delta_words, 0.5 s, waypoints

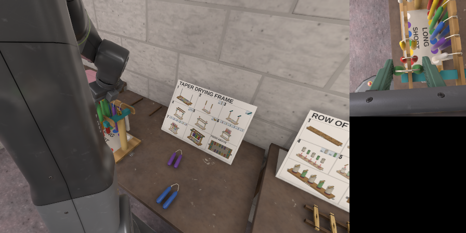R -249 354 511, -42 87 27, 54 0 84, 47. Base. Camera 649, 5 61 79, 100 -8 0

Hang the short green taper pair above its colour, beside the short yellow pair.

R left 56 up 25 away 36 tipaway 0 close 3 B500500500
